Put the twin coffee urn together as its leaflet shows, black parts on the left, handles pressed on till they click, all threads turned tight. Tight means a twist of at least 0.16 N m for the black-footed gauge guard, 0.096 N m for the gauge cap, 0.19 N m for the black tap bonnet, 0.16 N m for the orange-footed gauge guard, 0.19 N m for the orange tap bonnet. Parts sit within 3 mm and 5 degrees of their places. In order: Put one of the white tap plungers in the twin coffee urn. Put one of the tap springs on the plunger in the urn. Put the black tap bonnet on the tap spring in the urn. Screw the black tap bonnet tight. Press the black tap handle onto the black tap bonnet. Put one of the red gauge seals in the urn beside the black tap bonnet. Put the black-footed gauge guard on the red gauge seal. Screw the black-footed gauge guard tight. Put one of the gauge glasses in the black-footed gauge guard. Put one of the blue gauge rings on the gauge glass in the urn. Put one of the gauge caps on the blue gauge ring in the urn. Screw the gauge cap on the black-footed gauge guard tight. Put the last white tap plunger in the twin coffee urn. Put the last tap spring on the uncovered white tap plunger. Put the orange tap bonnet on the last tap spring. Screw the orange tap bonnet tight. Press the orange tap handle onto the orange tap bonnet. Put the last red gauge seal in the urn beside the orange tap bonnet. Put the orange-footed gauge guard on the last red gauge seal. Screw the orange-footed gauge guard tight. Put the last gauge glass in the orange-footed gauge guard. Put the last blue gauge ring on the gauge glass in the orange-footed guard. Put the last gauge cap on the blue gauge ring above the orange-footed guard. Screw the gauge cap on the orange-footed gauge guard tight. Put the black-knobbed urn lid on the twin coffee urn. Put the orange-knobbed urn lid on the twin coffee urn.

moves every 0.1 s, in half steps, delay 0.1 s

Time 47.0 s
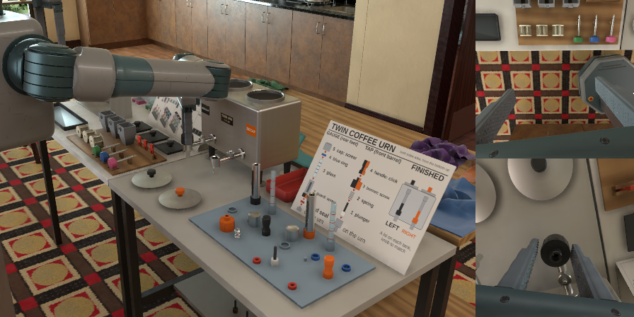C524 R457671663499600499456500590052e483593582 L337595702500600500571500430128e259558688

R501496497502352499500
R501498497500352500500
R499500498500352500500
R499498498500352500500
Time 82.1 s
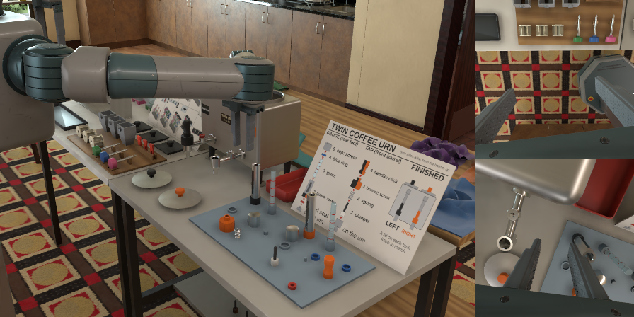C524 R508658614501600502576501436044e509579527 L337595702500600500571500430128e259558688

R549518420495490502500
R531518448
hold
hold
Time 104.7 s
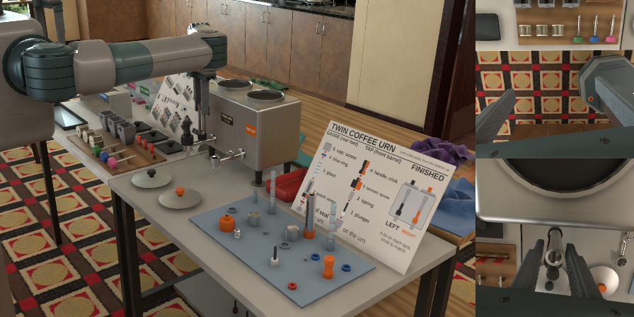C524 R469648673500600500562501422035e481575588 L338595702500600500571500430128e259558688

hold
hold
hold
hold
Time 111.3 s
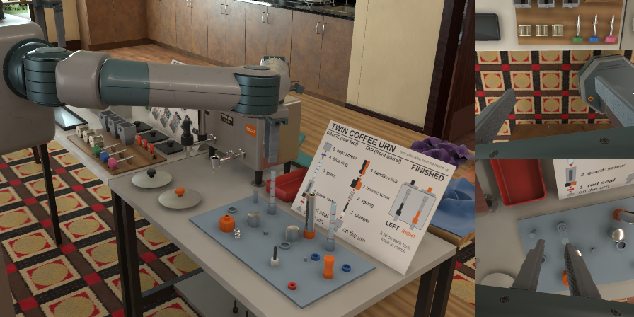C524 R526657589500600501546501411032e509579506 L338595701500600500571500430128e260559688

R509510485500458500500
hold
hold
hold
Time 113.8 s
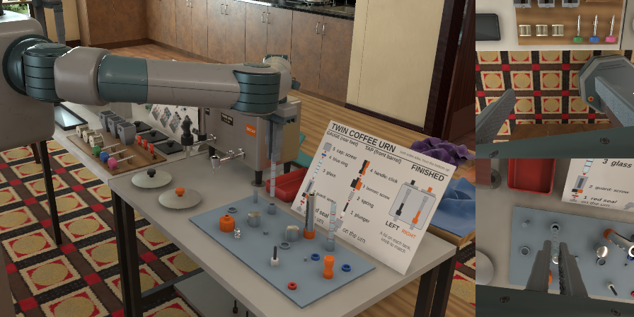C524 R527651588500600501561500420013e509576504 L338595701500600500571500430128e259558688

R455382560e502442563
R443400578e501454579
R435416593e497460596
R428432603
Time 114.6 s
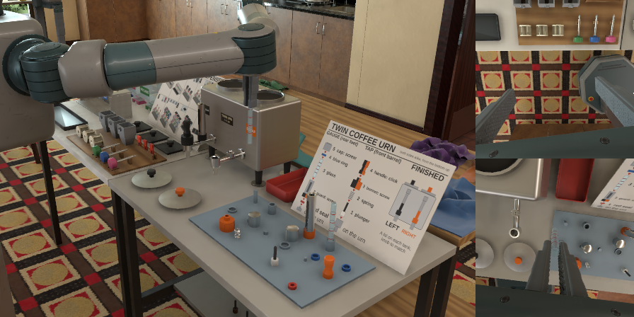C524 R507620618500600500561500420013e507560535 L338595702500600500571500430128e259558688

R420462613
R422462614e456472621
R422462614
R422462613
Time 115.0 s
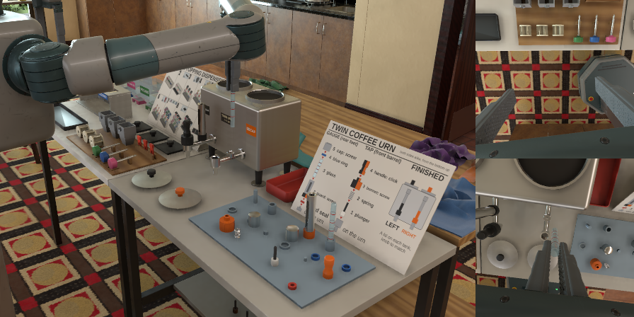C524 R494614637500600499561500420013e500556555 L337595702500600500571500430128e259558688

R422464613
R422464613
R420466613
R425474606
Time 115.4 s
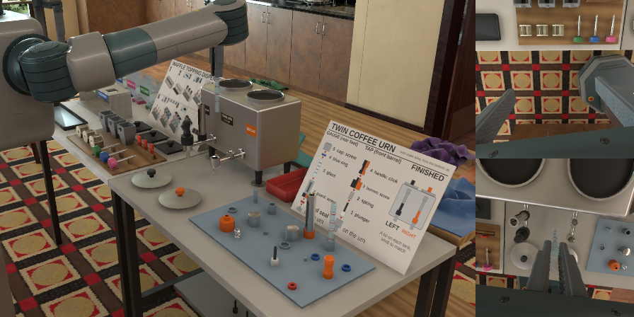C524 R482609654500600499561500420013e492553570 L337595702500600500571500430128e259558688

R433486594
R452494568
R473498537
hold
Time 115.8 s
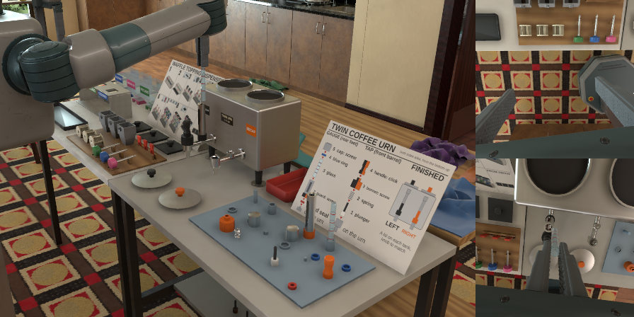C524 R470606672500600499561499421013e477551588 L337596702500600500571500430128e259558688

hold
hold
hold
R497506499
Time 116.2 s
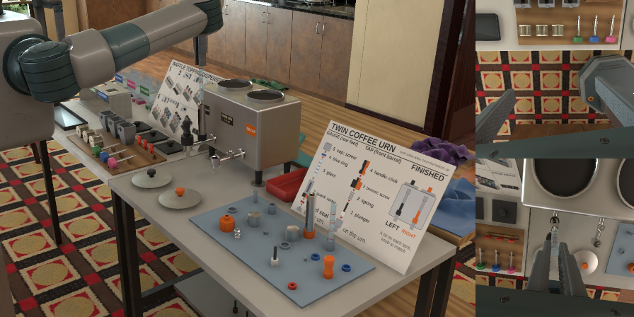C524 R469606673500600500561500420013e477551588 L338595701500600500571500430128e259558688

R497514499
R498522496
R500528496
R502536495
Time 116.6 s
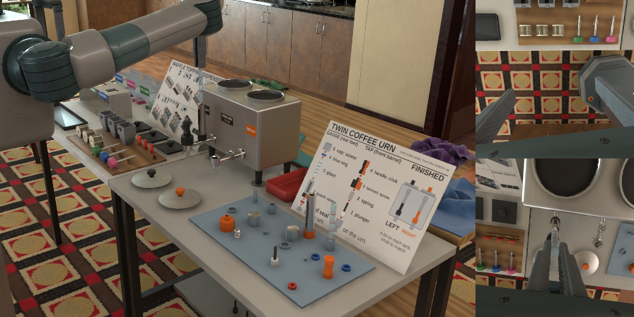C524 R469608673500600500561500421013e477552589 L337595702500600500571500430128e259558688

R500546496
R499556498
R499562498
R501562497502500499500
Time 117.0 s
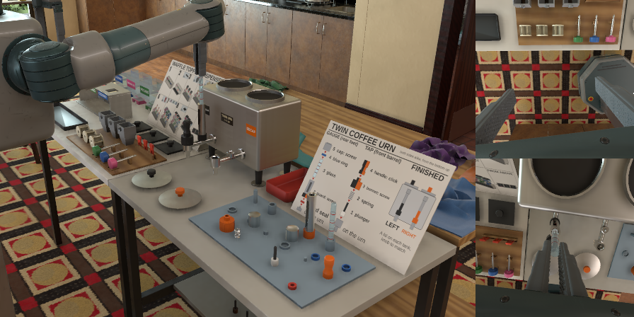C524 R469617673500600500561500420013e479558588 L337595702500600500571500430128e259558688

R500564496
R500564496
R501564497
R501564497
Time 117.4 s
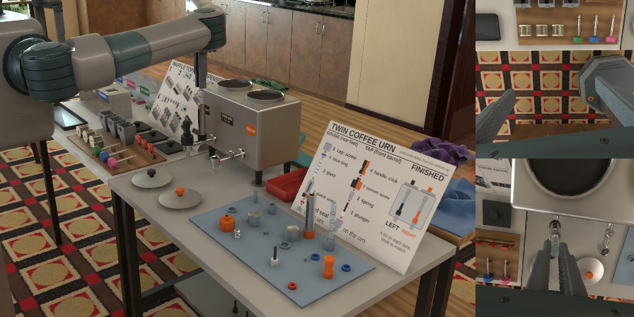C524 R469628673500600500561500420013e480564588 L337595702500600500571500430128e259558688

R501558497
R499546498
R499530498
R499518498
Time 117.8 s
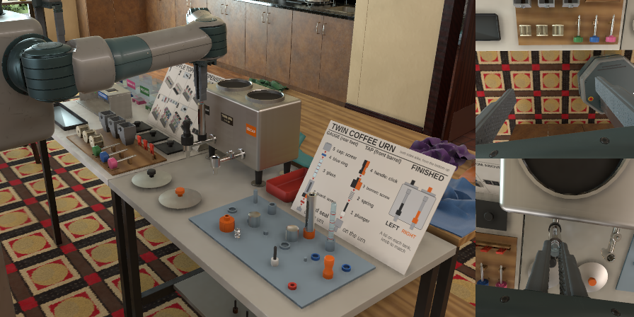C524 R469637673500600500561500420013e480569588 L337595702500600500571500430128e259558688

hold
hold
hold
R501500497500500500513
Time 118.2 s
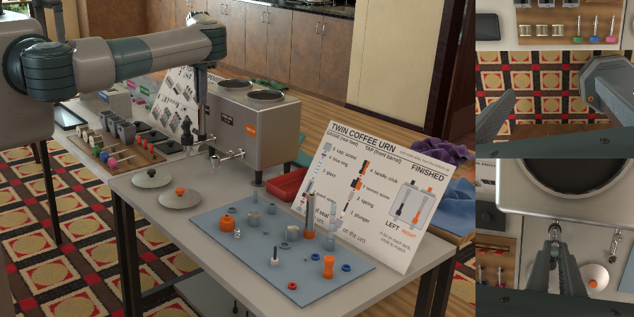C524 R469639673500600500561500420013e480569588 L337595702500600500571500430128e259558688

hold
hold
hold
R498480496
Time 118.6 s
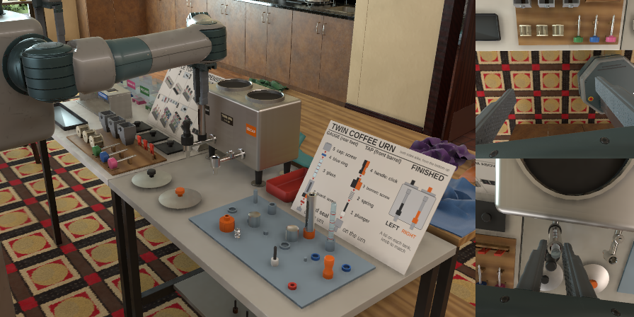C524 R469639673500600500561500420026e480570588 L337595702500600500571500430128e259558688

R498452496
R507434481502502499515
R523438454504502498500
R542464424503504497500
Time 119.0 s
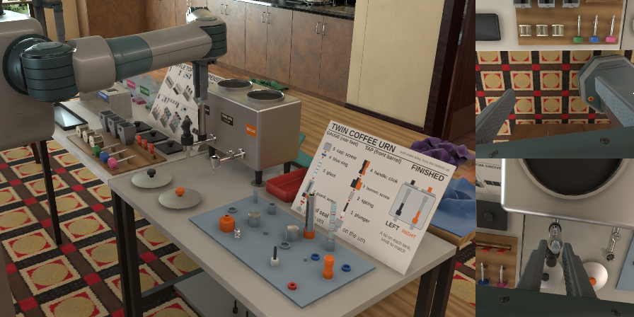C524 R470632672501600500560500420041e482565585 L337595702500600500571500430128e259558688

R556496400
R563524388502502499500
R564538385502502499500e567516397
R563546383
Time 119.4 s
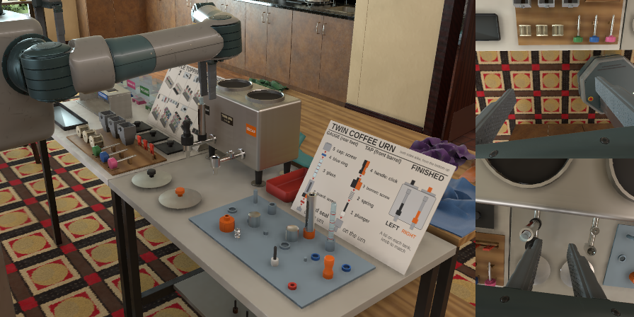C524 R479632657503600502559500419041e495565568 L338595702500600500571500430128e259558688

R561546384499502498500
R561548384501504497500
R561548384
R563550383
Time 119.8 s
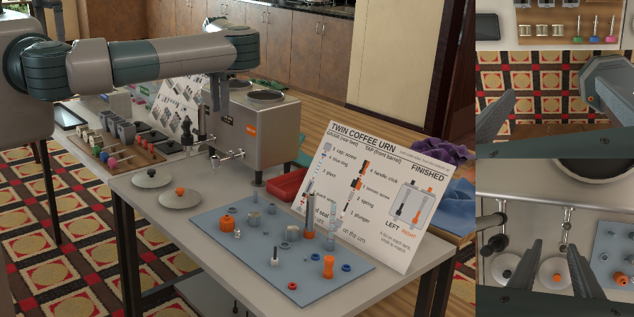C524 R488639640504600503558500419041e502568554 L337595702500600500571500430128e259557688

R563550383501502497500
R564548385501504497500
R563548383501504497500
R564548385
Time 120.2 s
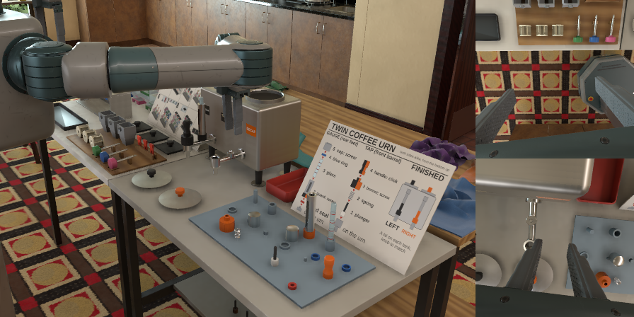C524 R499647621505600504557500418041e508573534 L338595702500600500571500430128e259557688

R564548385501502497500
R564548385501502497500e502518389
R562548386503504497500e498516393
R561548384e493510393
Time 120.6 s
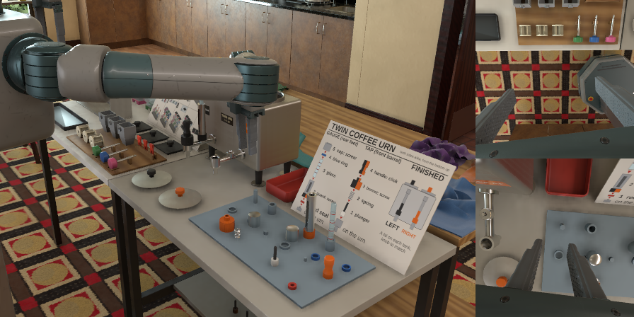C524 R511657600507600505555500417041e509577510 L338595702500600500571500430128e259558688

R561548384501504497500
R564548385501502497500
R564550385501502497500
R564548385501502497500
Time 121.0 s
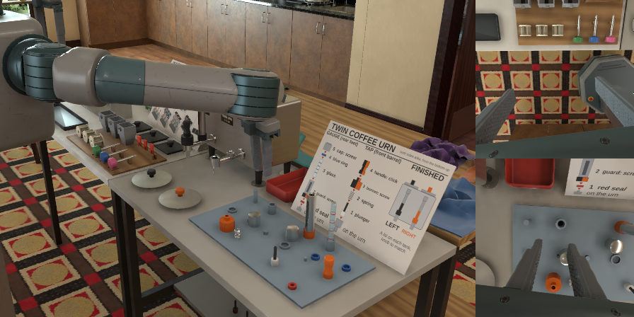C524 R521664584508600506554501416041e508578497 L338595702500600500571500430128e259558688

R562548386502504495500
R562548386
R562548386
R562548386501502497500
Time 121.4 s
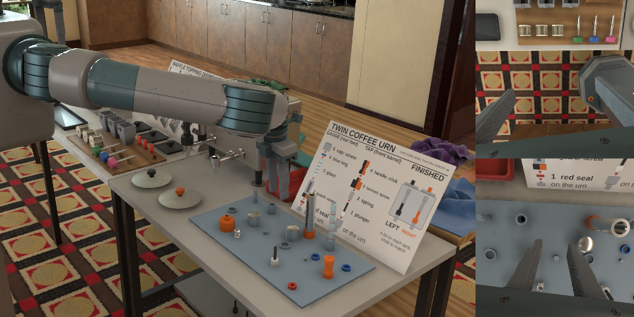C524 R533674562510599507552500415041e503581478 L338595701500600500571500430128e259558688

R562548386501502497500
R562550386501504497500
R562552386501504497500
R558552395502504495500e485502467
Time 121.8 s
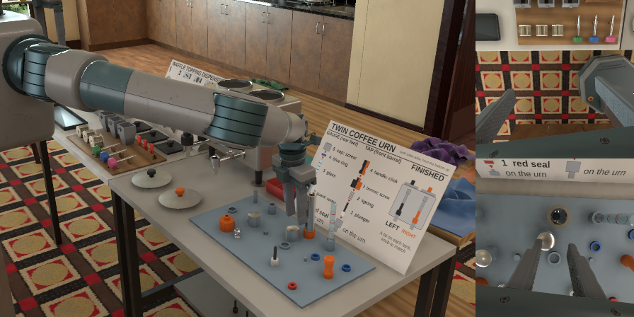C524 R544682544511599507551501414041e499583468 L338595701500600500571500430128e259558688

R548552412
R535540436502502495500
R519524465
hold
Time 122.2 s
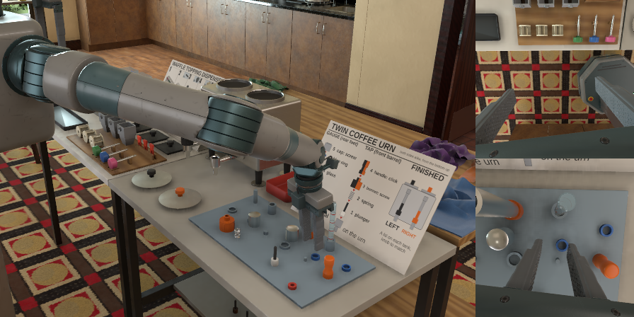C524 R552691530513599508550501413041e497583465 L338595701500600500571500430128e259558688

hold
hold
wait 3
R496498502
hold
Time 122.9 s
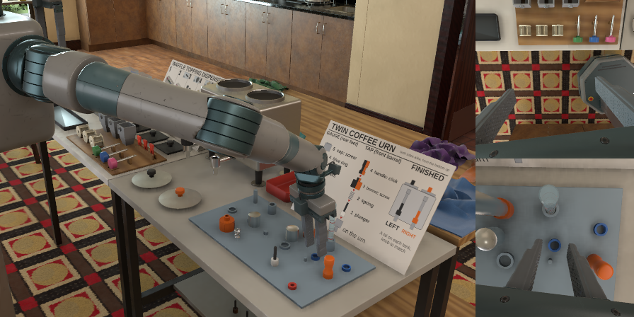C524 R552692529514599508550500413041e497583465 L338595701500600500571500430128e259558688

hold
hold
hold
R499512498
R501526497
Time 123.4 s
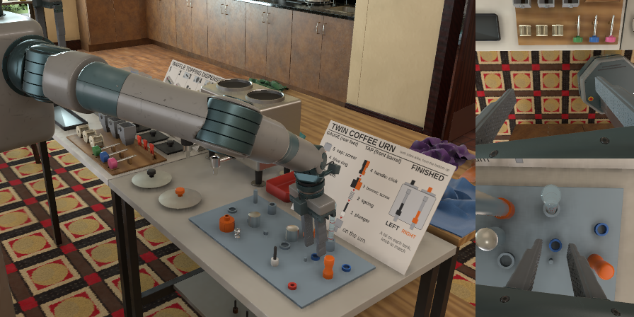C524 R552692529514599508550500413041e497583465 L338595701500600500571500430128e259558688

R501532497
R499530498
R498518501500500500500
hold
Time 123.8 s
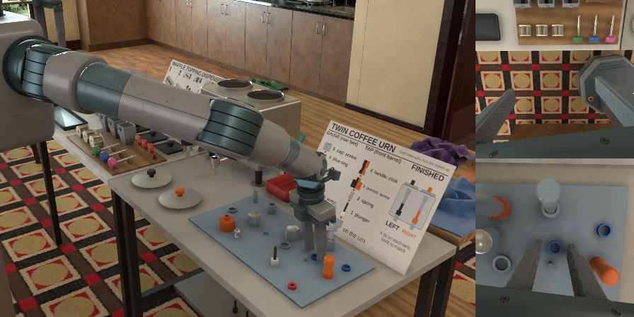C524 R552697529514599508550500413041e498585467 L338595701500600500571500430128e259558688

hold
hold
R499498498500500500460
hold
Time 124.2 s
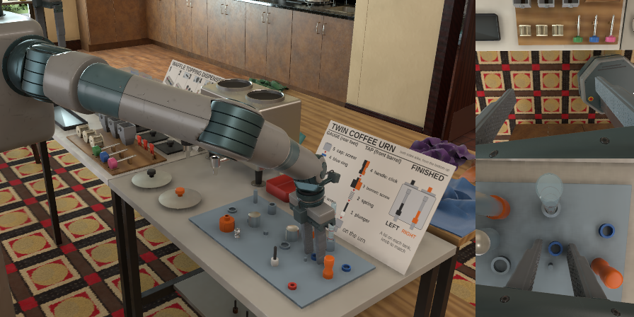C524 R552697529513599508550500413039e498585467 L338595701500600500571500430128e259558688

hold
hold
R499482498
R499454498
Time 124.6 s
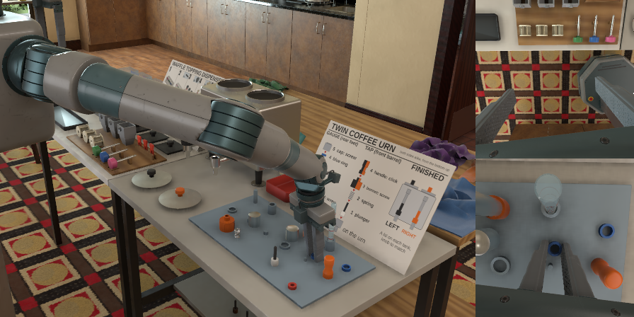C524 R552697529513599508550500413022e498585467 L338595701500600500571500430128e259558688

R494422507
R485398525500498500500
R470396549
R455410575500496500500
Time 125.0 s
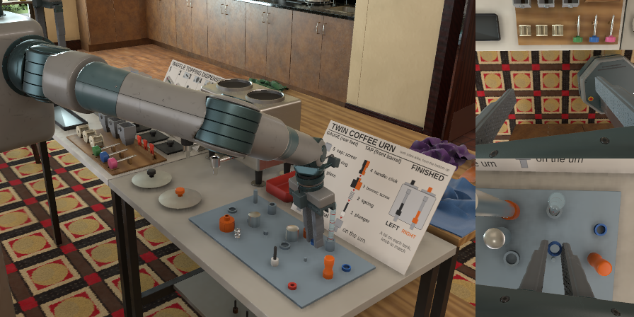C524 R551685531514599508550500413022e497582464 L338595701500600500571500430128e259558688

R443430596
R437444608
R435452613501498502500e528490557
R433456614501496502500
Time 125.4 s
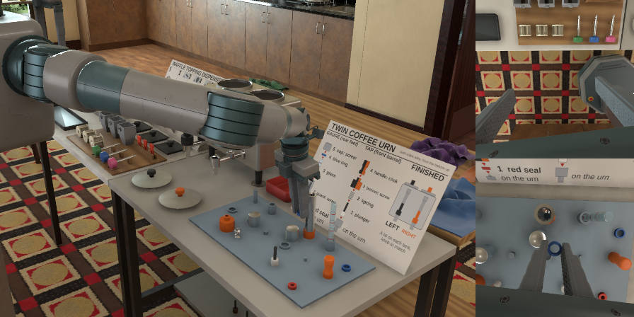C524 R541672549514599508551500414022e500580469 L338595702500600500571500430128e259558688

R433456614
R431456613
R432454612500498500500
R432454612500496500500
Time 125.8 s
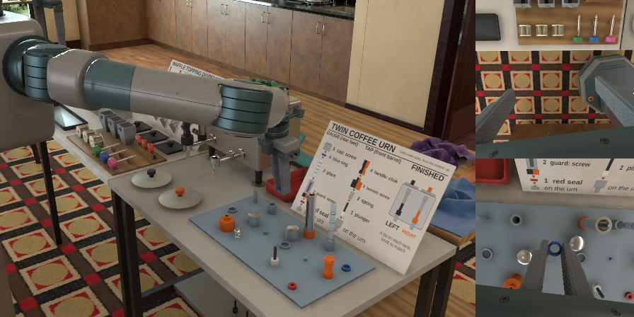C524 R531666566513599509553500415022e503579478 L338595701500600500571500430128e259558688

R433454614
R433456614
R432456612500498500500e520484612
R433456614500496500500e516486612
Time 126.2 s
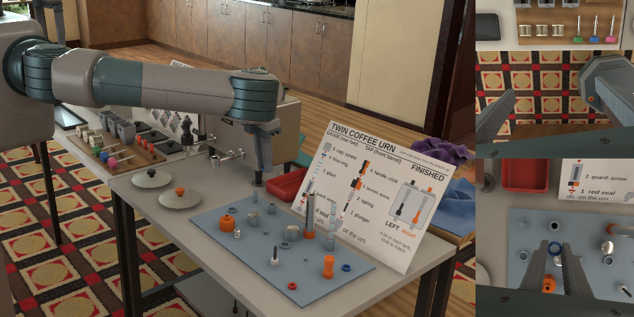C524 R519658588513599508554500416022e508577498 L338595702500600500571500430128e259558688

R433456614e511484616
R432456612501496502500e506486618
R434456611e500484621
R434454611
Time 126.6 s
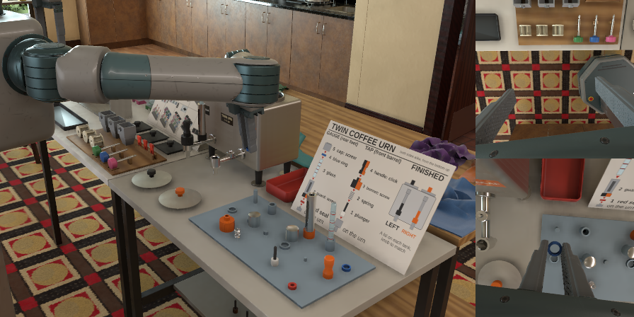C524 R509652605513599509556500417022e510575512 L338595702500600500571500430128e259558688

R434456611502496499500
R432454612
R432456612
R432456612500498500500
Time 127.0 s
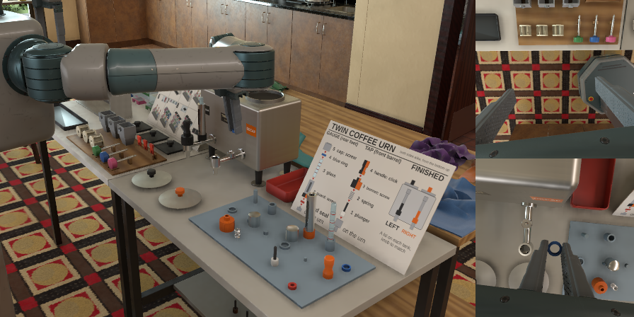C524 R498644624513599509557500418022e508572532 L338595702500600500571500430128e259558688

R434456611500496500500
R435454613
R434454611
R434456611502498499500
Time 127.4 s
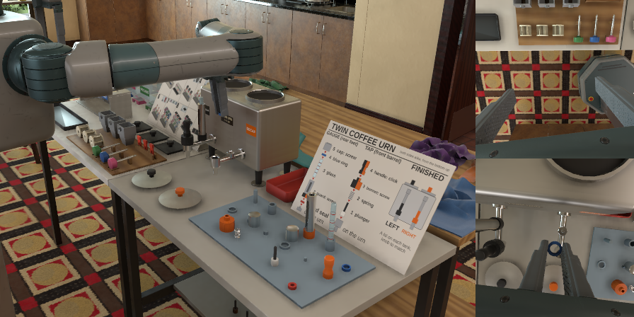C524 R485636646512599509558500419022e501568557 L337595702500600500571500430128e259558688

R434456611
R434456611502496499500
R439464602
R446480588502496499500
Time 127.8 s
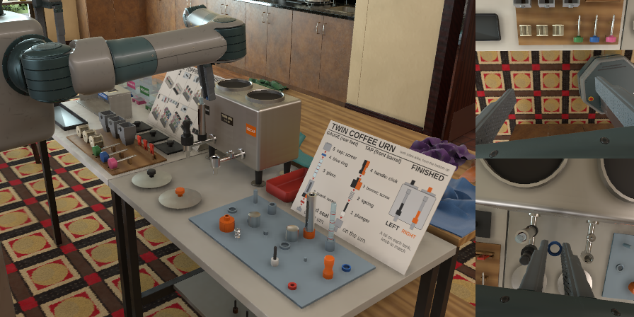C524 R475630664512599509560500420022e490564576 L337595702500600500571500430128e259558688

R461494564
R477500537
hold
R498498501
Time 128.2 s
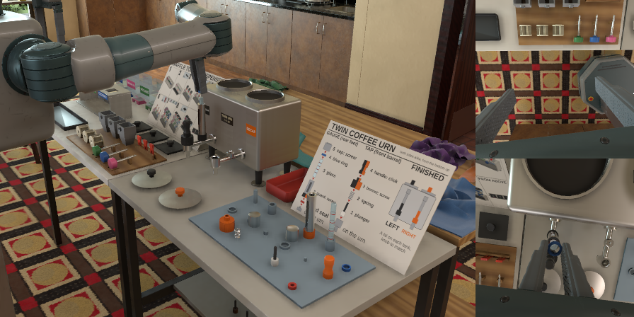C524 R469629673513599509560500420022e484564584 L337595702500600500571500430128e259558688

hold
hold
hold
hold
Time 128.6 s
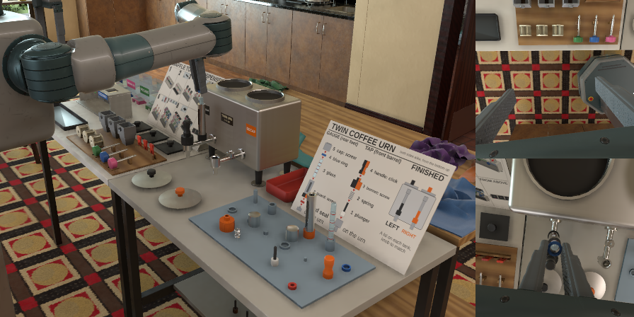C524 R469629673513599510561500420022e484564584 L338595702500600500571500430128e259558688

R500498496
R502498495
hold
hold
hold
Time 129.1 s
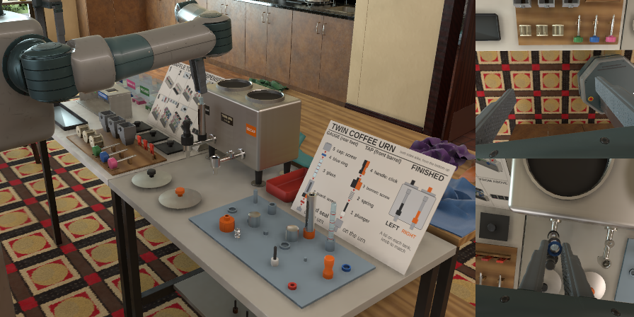C524 R470629673513599510561500420022e484564584 L337595702500600500571500430128e259558688

R498508495
R498518495
R498524495
R498528496
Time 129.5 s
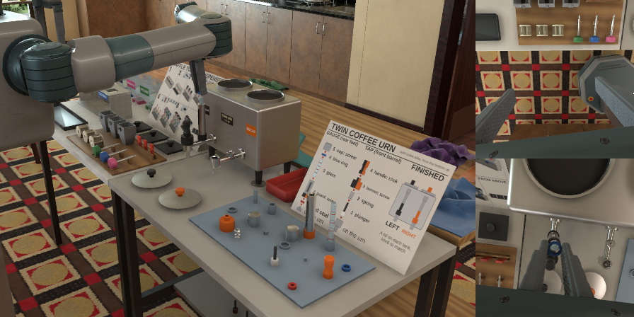C524 R469631673513599510561500420022e484565584 L337595702500600500571500430128e259558688

R500532496
R500536496501500502500
R500532496
R499524498
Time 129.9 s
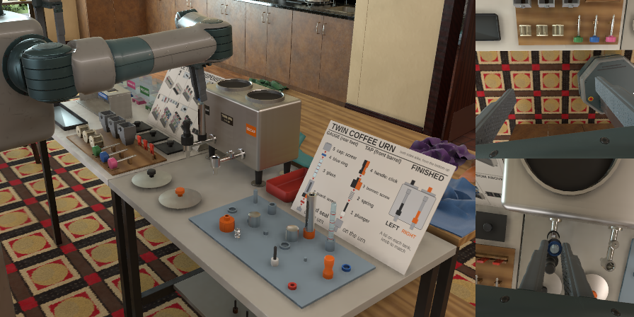C524 R469637673512599510561500420022e484568584 L337595702500600500571500430128e259558688

R499514498500500500500
hold
hold
R500498496
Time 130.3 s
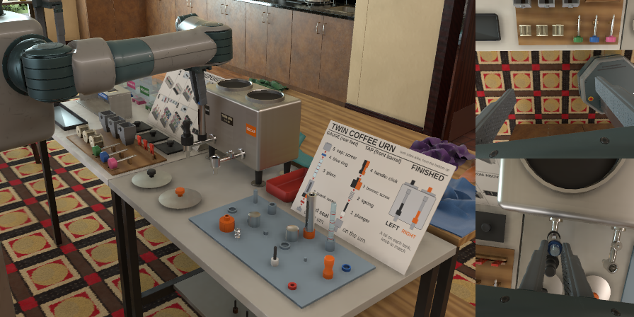C524 R469639673512599510561500420022e484570584 L337595702500600500571500430128e259558688

hold
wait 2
R498498496500500500513
hold
hold
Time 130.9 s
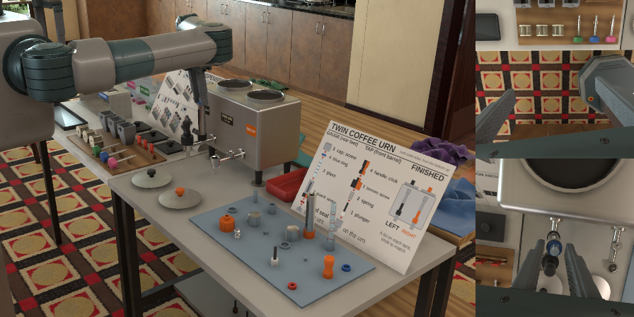C524 R469639673512599510561500420035e484570584 L337595702500600500571500430128e259558688

hold
R501492497
R501466497
R502434495500502500518
R505402487500506500500
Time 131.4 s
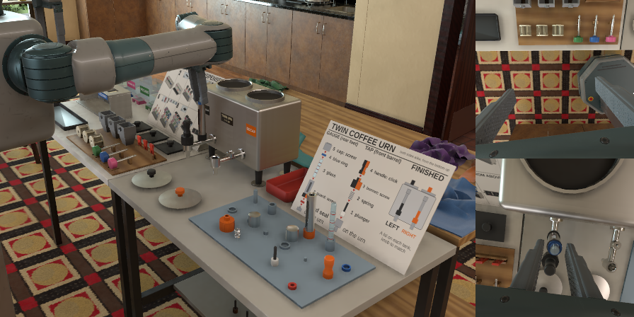C524 R469637673512599509561500420035e484569584 L338595702500600500571500430128e259558688

R509394472499514503500
R523430439497520503500e526456460
R537484408498524505500
R548534388498526505500
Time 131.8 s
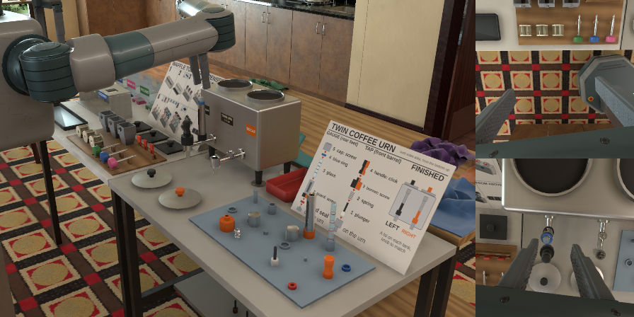C524 R472623665512599508552500415053e488560577 L337596702500600500571500430128e259558688

R550558383496524506500
R549568381496524506500
R545570383496522506500
R545570383497522503500
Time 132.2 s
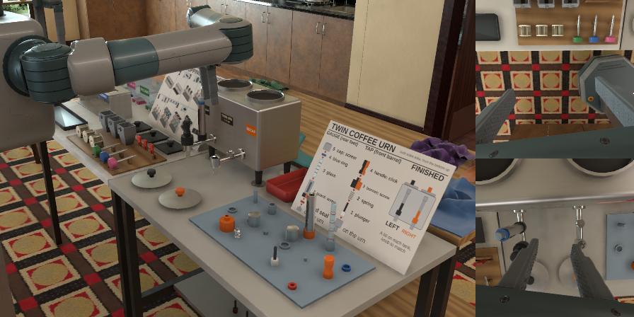C524 R481634646509599505540501408053e499566561 L338595702500600500571500430128e259558688

R546570384497522503500
R548570384498522505500
R548570384498524505500
R548570384498522505500
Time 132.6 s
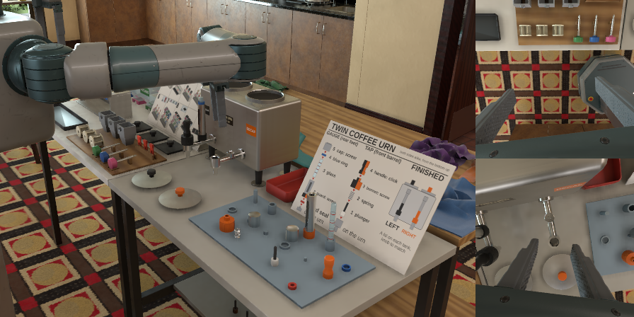C524 R488644629508600503529501404053e505571547 L337595702500600500571500430128e259558688

R546570384498522505500
R546570384498522505500
R545570383498524505500e510530392
R548570384498524505500e505528395
